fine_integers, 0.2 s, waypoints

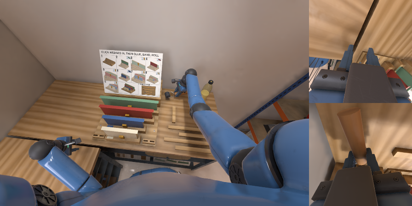R 688 -284 43, 9 26 -96, -99 -4 -10, 30. L 364 420 76, 34 0 -94, 94 1 34, 36. Base. Camera 103 -11 771, 58 -9 -81, -15 -99 0
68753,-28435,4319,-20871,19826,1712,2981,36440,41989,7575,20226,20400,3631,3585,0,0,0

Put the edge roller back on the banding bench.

68770,-28437,2581,-20871,19791,1704,0,36459,41988,5745,20220,20398,3641,3586,-9,-5,-1
